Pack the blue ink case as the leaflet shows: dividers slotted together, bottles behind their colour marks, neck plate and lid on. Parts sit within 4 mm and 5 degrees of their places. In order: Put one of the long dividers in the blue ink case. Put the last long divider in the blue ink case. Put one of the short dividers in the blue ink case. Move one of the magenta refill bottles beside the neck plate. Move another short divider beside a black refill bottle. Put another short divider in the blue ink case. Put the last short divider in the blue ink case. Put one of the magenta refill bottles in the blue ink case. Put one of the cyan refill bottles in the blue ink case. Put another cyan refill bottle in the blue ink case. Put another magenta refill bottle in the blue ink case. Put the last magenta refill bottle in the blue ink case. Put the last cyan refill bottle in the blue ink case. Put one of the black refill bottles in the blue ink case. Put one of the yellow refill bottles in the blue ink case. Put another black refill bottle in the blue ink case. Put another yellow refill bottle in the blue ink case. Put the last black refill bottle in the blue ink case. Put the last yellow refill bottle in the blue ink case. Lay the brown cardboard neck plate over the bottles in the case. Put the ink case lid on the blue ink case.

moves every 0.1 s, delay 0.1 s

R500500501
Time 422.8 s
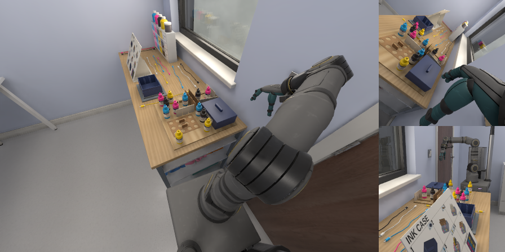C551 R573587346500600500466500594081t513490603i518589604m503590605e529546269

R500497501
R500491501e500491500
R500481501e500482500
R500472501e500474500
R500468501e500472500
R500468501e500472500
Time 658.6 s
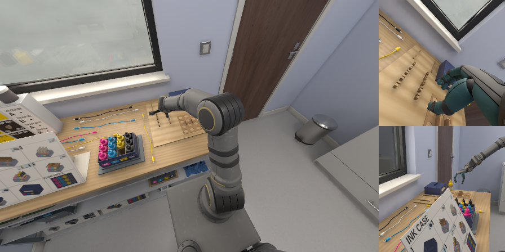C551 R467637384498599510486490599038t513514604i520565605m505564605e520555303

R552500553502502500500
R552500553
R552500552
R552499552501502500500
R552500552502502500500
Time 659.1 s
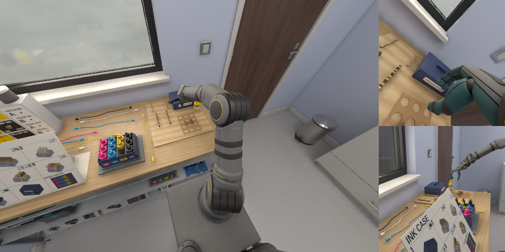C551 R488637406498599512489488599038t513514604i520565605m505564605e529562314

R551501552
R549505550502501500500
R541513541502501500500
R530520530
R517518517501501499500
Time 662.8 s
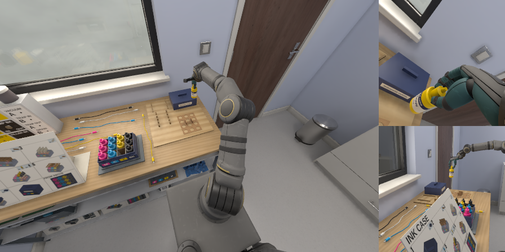C551 R506617427498599514491486599015t512525604i520552605m505553605e538570321

R452481453e486469468
R450490451500501500500e482473468
R449497450
R449499450
R449500450
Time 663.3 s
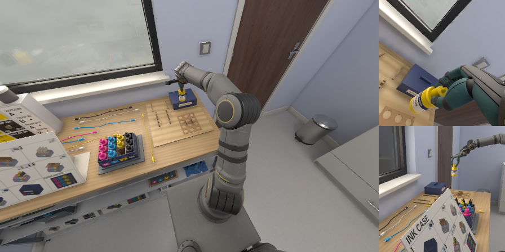C551 R486610407498599515492485599015t512525604i520552605m505553605e532557308

R449499450
R449499450
R449499450
R449500450
R449500450
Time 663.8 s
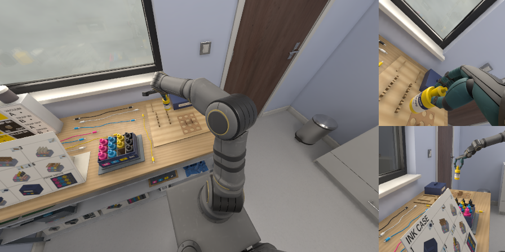C551 R467610388498599515492485599015t512525604i520552605m505553605e524552298

R449500450
R449499450e486501499
R449499450
R449499451
R449499450
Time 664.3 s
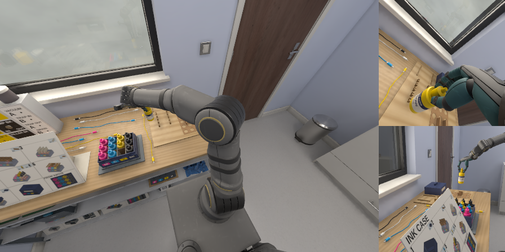C551 R446610367499599515492485599015t512525604i520552605m505553605e518551295

R449500450
R449501450
R449503451
R450509452
R453517454
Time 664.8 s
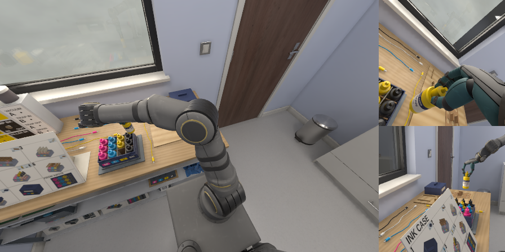C551 R422610344499599515492485599015t512525604i520552605m505553605e506556297

R460531460
R468543468e466525504
R480549481
R491545491
R498530498
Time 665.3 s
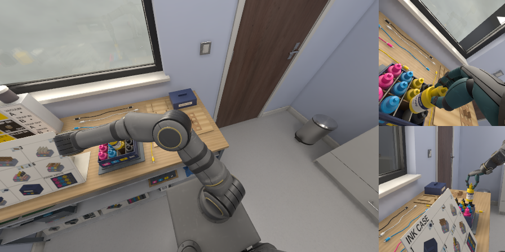C551 R408625329499599515492485599015t512525604i520552605m505553605e491565298

R501515500
hold
hold
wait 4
R502499501
hold
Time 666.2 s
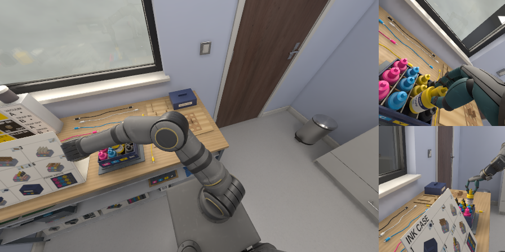C551 R408631329499599515492485599015t512525604i520552605m505553605e489567299

hold
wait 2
R500504501497500501500
R499508502495500501500
R499510502
R500509502
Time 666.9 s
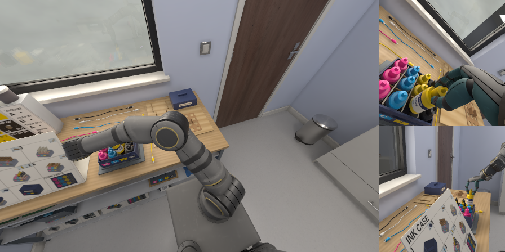C551 R408632329498599513492487599015t512525604i520552605m505553605e489567300

R501508501
R501510500
R501516500
R501523500
R501528501
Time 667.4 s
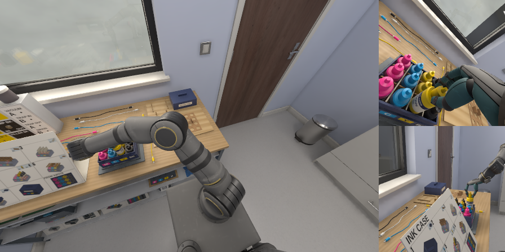C551 R407637329498599510492490599015t512525604i520552605m505553605e488569300

R501530501
R501530500
R501527500
R501518500
hold
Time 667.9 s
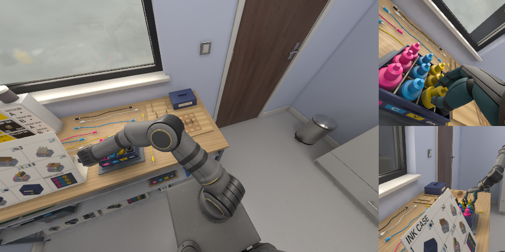C551 R407649329498599510492489599015t512525604i520552605m505553605e485573301

hold
hold
R501500501t501510497i498494498m500496498
Rt500503499i499498499m500499499
Rt500499500i500501500m500501500
R501496501499501500500t500499500i501501500
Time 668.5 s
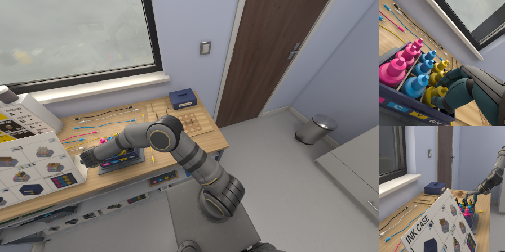C551 R407652329498599510492489599016t512524604i520553605m505553605e484574302

R501481501499503500500t500498500i501502500m500502500e504496501
R504465503500505500500t500498500i500502500m500503500e508490499
R515453511500510500500t500495500i500506500m500506500
R529453521500514500500t500490500i500511500m500511500
R542463531500517500500t500485500i500515500m500515500
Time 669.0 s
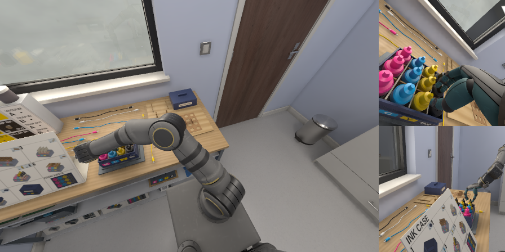C551 R410641331498599510499490599025t512520605i521558605m505558605e487571302

R551476537499518500500t500483500i499518500m500517500
R556489541499519499500t500486500i499514500m501514500
R558495542499519499500e526488507
R558499543500519499500e524491507
R558499543500519499500m500501500e523492507
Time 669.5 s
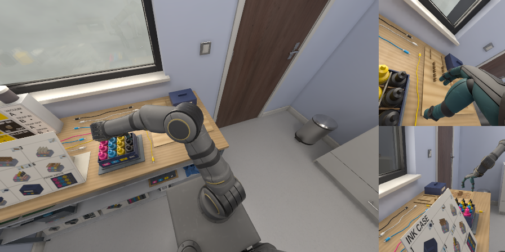C551 R431633347501600509525491596065t512501605i520578605m506578605e498563303

R558500543500519499500e521493506
R558499543500519500500
R558500543499519500500
R558499543500519500500
R558500542499519499500
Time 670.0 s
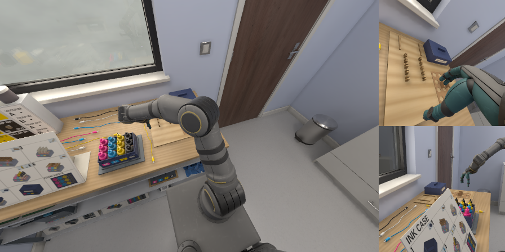C551 R454633365504600508550491586066t512500605i520578605m505579605e507560305

R558500542500519499500
R558500543500519500500
R558502543500519500500e514508517
R557507542500519500500
R556514541500519500500
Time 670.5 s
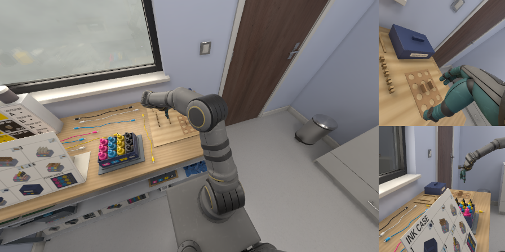C551 R478633383506600506572491569066t512500605i520578605m505579605e513561310

R551527537500519500500
R545539533500519500500
R534552525500519500500
R524559518500518500500
R514558511500516500500e493541526
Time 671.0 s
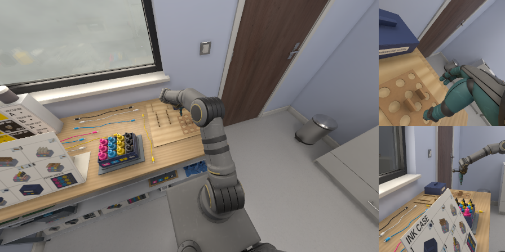C551 R497648397507600504588492547066t512500605i520578605m505579605e515571320

R508550505500513500500
R503532502501509500500
R501516500501504500500
R500504500
hold
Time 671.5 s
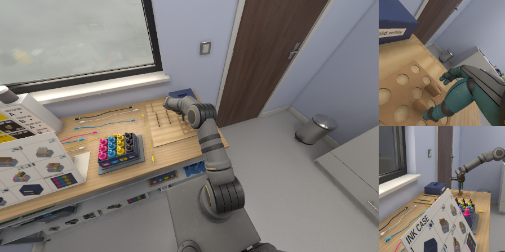C551 R500664398508600503594492533066t512500605i520578605m505579605e512584328

hold
R500507501t501502500i500497500m500497500
R500514501t501504500i500495500m500495500
R500520501m500495500
R500519501t500504500i500495500m500495500
R500513500t500504500i500495500m500495500
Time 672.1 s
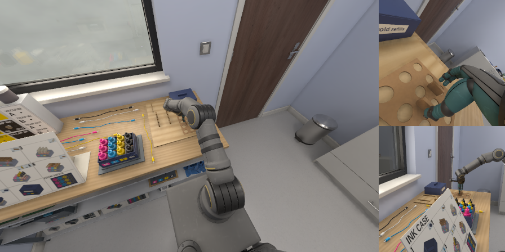C551 R500667399508600503594492533059t513503605i520574605m505575605e511586329

Rt500504500i500495500m500495500
Rt500504500i500495500m500495500
R500500500t500504500i500495500m500495500
Rt500499500i500499500m500495500
R500497500t500504500i500499500m500499500
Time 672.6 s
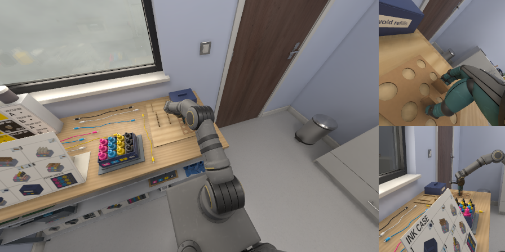C551 R499671399508600503594492533048t513507605i520568605m505568605e511588330

R500484500500499500500t500511499i500497499m500497499
R500468500500497499500t501516499i500494500m500496499
R498449499500491500500m500495499
R495438496500485500500t501515498i499491499m500492498e513458479
R488432492500480500500e515454473
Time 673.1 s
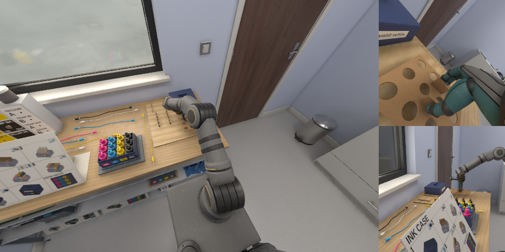C551 R499660399508600503592491538046t513509605i520568606m506568605e512582327

R480433487500478499500
R468441481500477499500
R458451475499477500500
R449467469499477500500
R443479466499477500500
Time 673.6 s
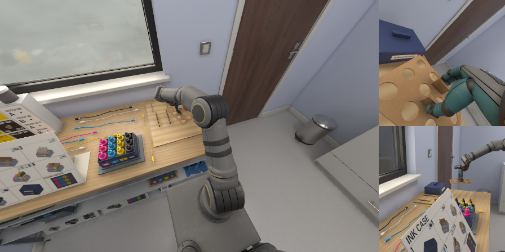C551 R487635392507600506575491566045t513509604i520566605m506567605e515565316

R440490464500477500500
R439495463500477500500e490493488
R438499463500477500500
R438500463499477500500
R438501463499477500500
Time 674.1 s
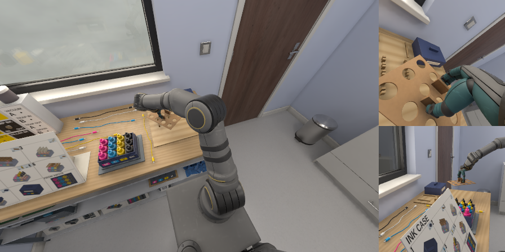C551 R462631377505600508549491587045t513509604i520566605m506567605e512560308

R438500463499477501500
R438499463500477501500
R438499463500476501500
R438500463500476500500e481510500
R439500463500476500500
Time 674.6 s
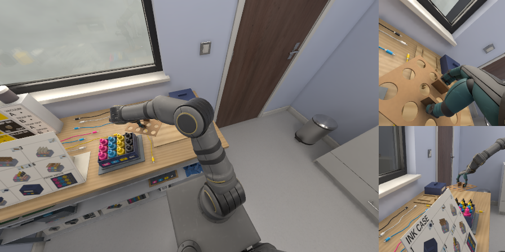C551 R436632361502600509518491598045t513509604i520566605m506567605e504561306

R439500464500477501500
R439500464500477501500
R439501464500477501500
R441505465500477501500
R452513471500480501500
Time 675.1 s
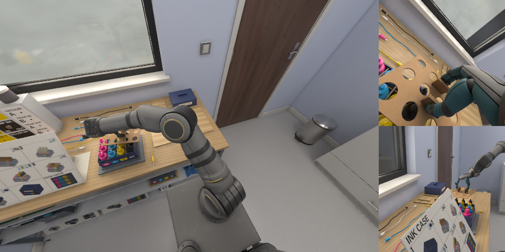C551 R410632345499600509484491598045t513509604i520566605m506567605e494567305

R465520479500483501500
R481518489
hold
R499503499500498500500
hold
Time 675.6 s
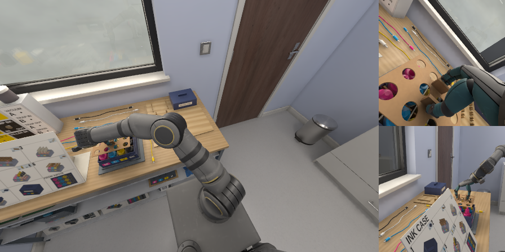C551 R398638338497600508467491594045t513509604i520566605m506567605e487573304

hold
R501499501
R501500501499500501500
R501502502
R501505503e501504506
R501506503499500501500e501505506
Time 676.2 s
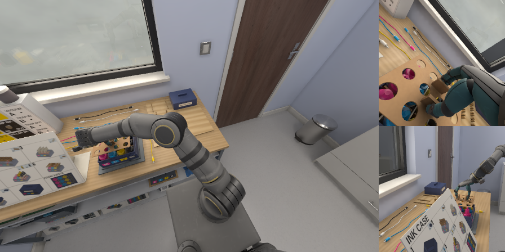C551 R398638338497600508466492594045t513509604i520566605m506567605e487573305

R500507503499499501500e501504505
R501506502
R501506502
R501506501
R501506501
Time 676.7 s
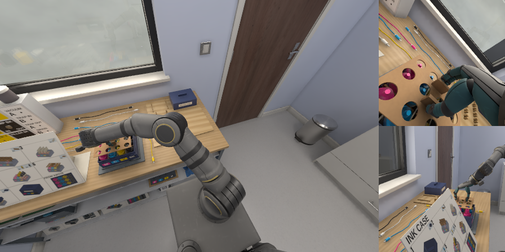C551 R398641339496600507465492593045t513509604i520566605m506567605e487575306

R501506500
R501506500
R501507501
R501507501
R501507501
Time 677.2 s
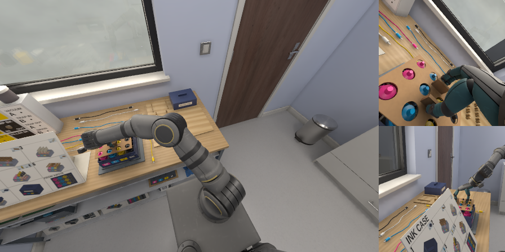C551 R398644339496600507465492593045t513509604i520566605m506567605e487575306

R501507500
R501507500
R500507500
R501506501
R501507501
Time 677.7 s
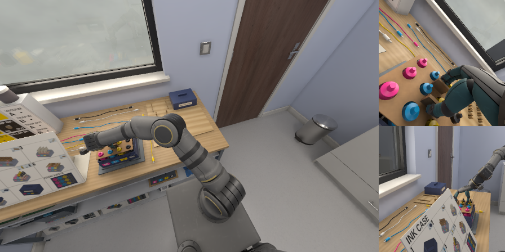C551 R398648339496600507465492593045t513509604i520566605m506567605e486576307

R501507501
hold
R501503500
hold
hold
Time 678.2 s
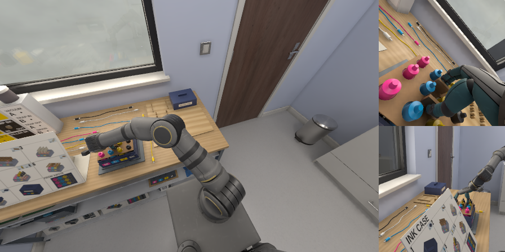C551 R398650339496600507465492593045t513509604i520566605m506567605e485577307

hold
Rt501510500i500495500m499495500
R500500501t500503500i500499500m500499500
Rt500499500i500501500m500501500
R501496501t500499500i500501500m500501500
R502481501t500499500i500502500m500502500
R505464504t500498500i500503500m500503500
R514452515501501501500t500495500i500507500m500507500
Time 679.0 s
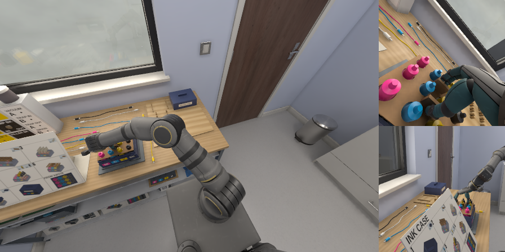C551 R398650339496600507465492593049t513506604i520568605m505568605e486577307

R526453527502501501500t500494500i500508500m500508500
R537464540503500501500t500496500e535476507
R545477548503500500500e537480510
R548489552503500500500
R550495553i500501500
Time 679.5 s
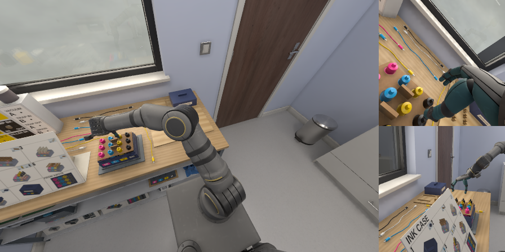C551 R408632350495599510465489593063t513501604i520577605m505577605e497567308

R550498553502500501500
R550499554503500501500
R551500554503500501500
R550501554503501501500
R550500554503501501500e526501511
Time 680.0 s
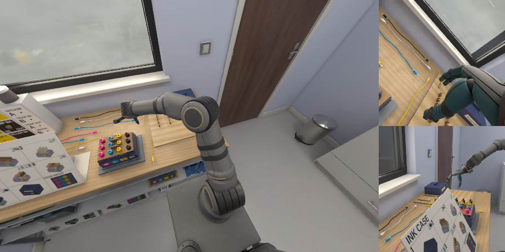C551 R428631373494599513466485593064t513500604i520577605m505577605e510563311

R550500554503501501500
R550500554503500501500
R550500554503500501500
R550500554503500501500
R550500554503500501500
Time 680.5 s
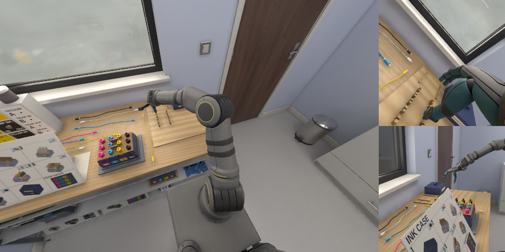C551 R448632395493598517466481592064t513500604i520578605m505577605e520564316

R550500554503500501500
R550500553503501501500
R550501553503501501500e525529522
R550502553503501501500
R549508553503500501500
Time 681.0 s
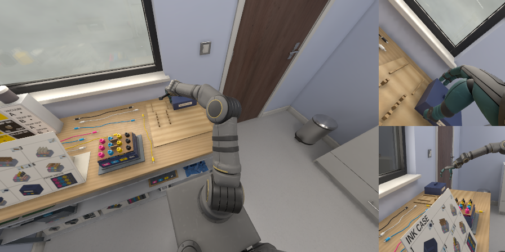C551 R469632418492597521467477592064t513500604i520578605m505577605e529572324

R548516551504500501500
R542531545504500501500
R536543538
R524548526503500501500
R514545515
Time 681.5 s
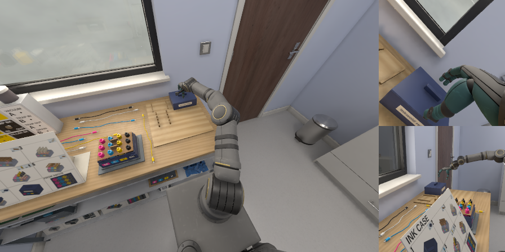C551 R487640438490596525467473591064t513500604i520578605m505577605e535590333

R505531506
hold
R500505500501501500500
hold
hold
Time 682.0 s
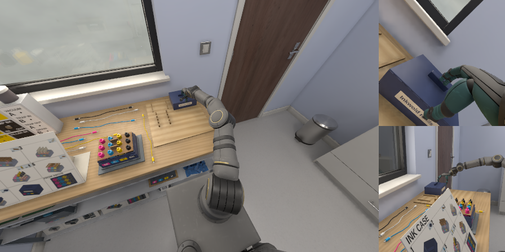C551 R491652442490596527468471590064t513500604i520578605m505577605e534599335

hold
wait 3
R499499500
hold
hold
R500500499
